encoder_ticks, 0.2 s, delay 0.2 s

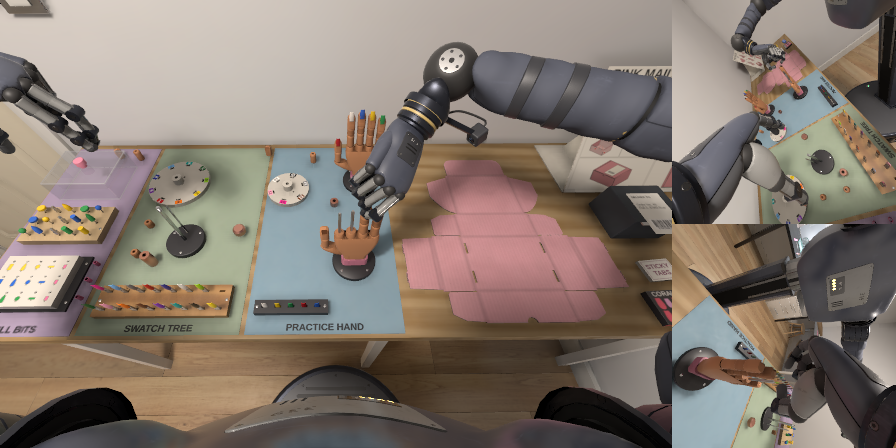R joints 93 39 -94 100 142 -76 -132, 416 -42 221, 6 59 -81, -99 14 3, 14, tips 17 26 106, 17 67 108, 6 43 74, -10 40 66, -21 39 60. L joints 84 77 -59 87 124 -101 -64, 440 409 323, 0 0 -100, -9 100 0, 96, tips 16 12 123, 23 -104 125, 7 -102 125, -10 -40 66, -21 -39 60. Torso joints 692. Base. Head 0 56. Camera 121 0 589, 56 0 -83, 0 -100 0
3101,2494,975,3180,3664,1182,547,14,17,26,106,17,67,108,6,43,74,-10,40,66,-21,39,60,3001,2921,1374,3041,3455,899,1321,96,16,12,123,23,-104,125,7,-102,125,-10,-40,66,-21,-39,60,692,0,0,2048,2047,2686

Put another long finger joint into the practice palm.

3105,2503,976,3184,3667,1180,556,14,16,27,106,17,67,108,6,44,73,-10,40,66,-21,39,60,2995,2912,1371,3048,3447,920,1336,92,15,5,125,23,-99,126,6,-102,126,-10,-40,66,-21,-39,60,692,0,0,2048,2047,2685
